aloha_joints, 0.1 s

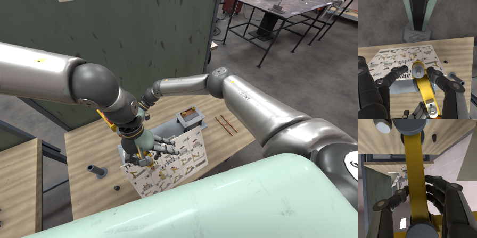R joints 77 8 -111 59 -22 55 -42, 510 158 258, -44 79 -43, -88 -48 2, 28, tips 0 -23 144, 23 22 147, 0 23 147, -23 23 147. L joints 117 21 -108 134 -59 25 119, 288 46 376, -24 -4 -97, -8 100 -2, 40, tips 0 30 145, 23 -102 129, 0 -28 147, -23 -102 130. Torso joints 932. Base. Camera 124 -20 835, 54 -16 -83, -28 -96 0
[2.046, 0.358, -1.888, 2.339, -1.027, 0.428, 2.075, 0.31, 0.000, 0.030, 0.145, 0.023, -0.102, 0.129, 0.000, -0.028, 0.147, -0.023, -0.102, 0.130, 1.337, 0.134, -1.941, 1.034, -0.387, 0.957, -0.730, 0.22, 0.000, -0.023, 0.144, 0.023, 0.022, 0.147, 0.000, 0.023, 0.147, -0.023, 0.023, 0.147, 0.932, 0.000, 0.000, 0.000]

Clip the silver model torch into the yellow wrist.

[2.032, 0.355, -1.898, 2.338, -1.023, 0.409, 2.071, 0.15, 0.000, 0.018, 0.145, 0.023, -0.103, 0.129, 0.000, -0.017, 0.147, -0.023, -0.103, 0.129, 1.336, 0.134, -1.938, 1.032, -0.386, 0.952, -0.727, 0.11, 0.000, 0.003, 0.133, 0.023, 0.005, 0.141, 0.000, 0.004, 0.140, -0.023, 0.004, 0.140, 0.932, 0.000, 0.000, 0.000]
